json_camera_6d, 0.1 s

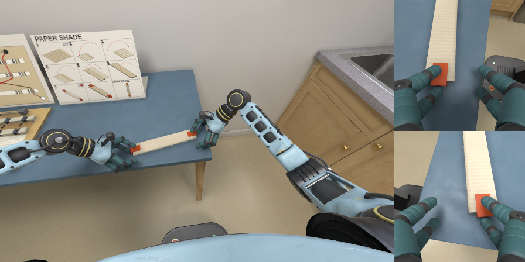R 7 29 623, -61 60 52, -29 -77 56, 62, tips 19 -40 131, 19 39 131, -19 41 131, -19 -40 131. L -251 93 577, 60 28 75, 33 76 -55, 52, tips 19 34 131, 19 -34 131, -19 -34 131, -19 34 131. Base. Camera 1408, 0 -59 -81
{"right": {"position": [0.007, 0.029, 0.623], "rotation": [-0.741, -0.192, -0.643, -0.289, -0.774, 0.564], "gripper": 0.062, "thumb": [0.019, -0.040, 0.131], "index": [0.019, 0.039, 0.131], "middle": [-0.019, 0.041, 0.131], "ring": [-0.019, -0.040, 0.131]}, "left": {"position": [-0.251, 0.093, 0.577], "rotation": [0.728, -0.579, -0.367, 0.330, 0.765, -0.554], "gripper": 0.052, "thumb": [0.019, 0.034, 0.131], "index": [0.019, -0.034, 0.131], "middle": [-0.019, -0.034, 0.131], "ring": [-0.019, 0.034, 0.131]}, "base": [0.000, 0.000, 0.000]}

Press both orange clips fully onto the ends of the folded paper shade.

{"right": {"position": [0.012, 0.027, 0.621], "rotation": [-0.731, -0.188, -0.656, -0.305, -0.770, 0.561], "gripper": 0.063, "thumb": [0.019, -0.040, 0.131], "index": [0.019, 0.040, 0.131], "middle": [-0.019, 0.038, 0.132], "ring": [-0.019, -0.039, 0.131]}, "left": {"position": [-0.257, 0.093, 0.573], "rotation": [0.727, -0.573, -0.379, 0.316, 0.769, -0.556], "gripper": 0.052, "thumb": [0.019, 0.034, 0.131], "index": [0.019, -0.034, 0.131], "middle": [-0.019, -0.034, 0.131], "ring": [-0.019, 0.035, 0.131]}, "base": [0.000, 0.000, 0.000]}
